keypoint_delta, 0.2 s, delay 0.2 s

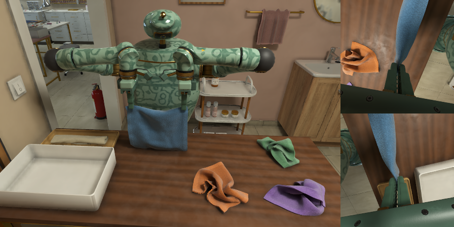R -162 444 811, 0 100 -6, -5 -6 -100, 4. L 56 443 798, 0 100 -7, 5 7 100, 4. Base. Camera 686, 0 51 86, 100 0 0

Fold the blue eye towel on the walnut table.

R498515474500500506501502515 L498515475501500506502502515 B500500500
